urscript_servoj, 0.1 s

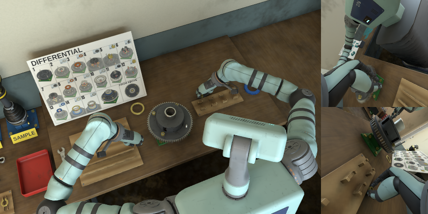R joints 62 59 -49 92 114 -67 -36, 569 -176 13, 21 -1 -98, 6 100 0, 2, tips 13 30 104, 13 51 105, 6 37 58. L joints 50 74 -21 125 143 -94 -27, 397 192 141, 16 -6 -99, 35 94 0, 0, tips 13 -31 105, 13 -48 105, 6 -36 62. Torso joints 166. Base. Camera -86 269 1180, 49 -18 -85, -37 -93 -1
servoj([1.0904, 1.0299, -0.8483, 1.6072, 1.9810, -1.1736, -0.6365]) # right
rq_move(250) # right
set_thumb([0.013, 0.030, 0.104]) # right
set_index([0.013, 0.051, 0.105]) # right
set_middle([0.006, 0.037, 0.058]) # right
servoj([0.8797, 1.2907, -0.3580, 2.1730, 2.4880, -1.6412, -0.4798]) # left
rq_move(255) # left
set_thumb([0.013, -0.031, 0.105]) # left
set_index([0.013, -0.048, 0.105]) # left
set_middle([0.006, -0.036, 0.062]) # left
set_torso([0.166])
set_base([0.000, 0.000, 0.0000])

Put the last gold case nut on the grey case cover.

servoj([1.0913, 1.0309, -0.8481, 1.6074, 1.9822, -1.1749, -0.6359]) # right
rq_move(255) # right
set_thumb([0.013, 0.033, 0.103]) # right
set_index([0.014, 0.047, 0.104]) # right
set_middle([0.006, 0.037, 0.055]) # right
set_thumb([0.013, -0.030, 0.105]) # left
set_middle([0.005, -0.036, 0.062]) # left
